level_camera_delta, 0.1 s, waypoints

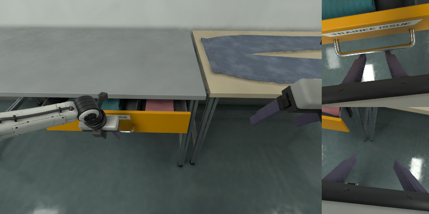R 300 317 259, 1 93 37, 100 0 -2, 102. L -215 579 390, 1 96 28, 100 0 -2, 52. Base. Head 0 46. Camera 611, 0 72 70, 100 0 0

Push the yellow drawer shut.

R500500500500500500500 L500500528498500500501 B500500499 E496500
